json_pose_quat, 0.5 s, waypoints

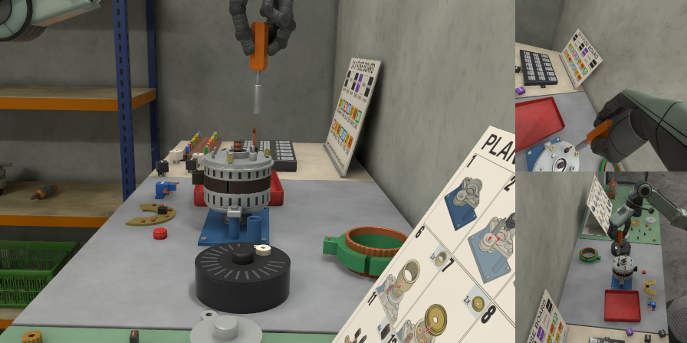R 642 -181 328, 0 0 -100, 99 10 0, 20, tips 19 37 148, 31 76 150, 7 75 149, -14 51 68. Base. Camera 237 -950 323, 45 86 -25, 89 -46 2
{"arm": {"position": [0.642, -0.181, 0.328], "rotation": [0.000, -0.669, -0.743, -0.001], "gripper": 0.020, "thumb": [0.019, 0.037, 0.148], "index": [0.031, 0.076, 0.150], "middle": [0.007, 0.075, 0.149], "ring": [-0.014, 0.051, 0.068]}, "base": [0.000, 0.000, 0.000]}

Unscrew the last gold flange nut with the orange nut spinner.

{"arm": {"position": [0.635, -0.163, 0.323], "rotation": [-0.002, -0.797, -0.604, 0.001], "gripper": 0.005, "thumb": [0.022, 0.060, 0.140], "index": [0.029, 0.063, 0.146], "middle": [0.007, 0.064, 0.145]}}
